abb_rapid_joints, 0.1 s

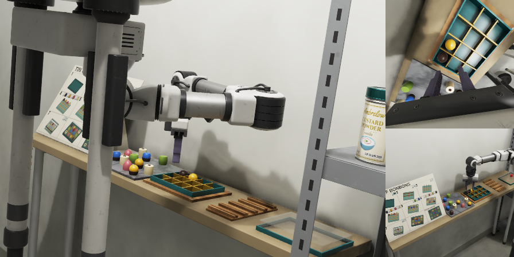R joints 42 91 -87 126 -87 92 -51, 606 136 75, 0 -1 -100, -71 -70 0, 39. Torso joints 635. Camera -502 -987 440, 71 69 -17, 71 -70 12
MoveAbsJ [42.2,91.1,-86.8,125.8,-87.4,92.3,-51.1], vmax, fine, tool0;
g_MoveTo 38.9;
Set_torso [635.2];

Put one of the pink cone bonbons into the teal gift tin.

MoveAbsJ [34.9,90.5,-86.7,126.8,-87.7,92.7,-42.8], vmax, fine, tool0;
g_MoveTo 42.0;
Set_torso [636.8];
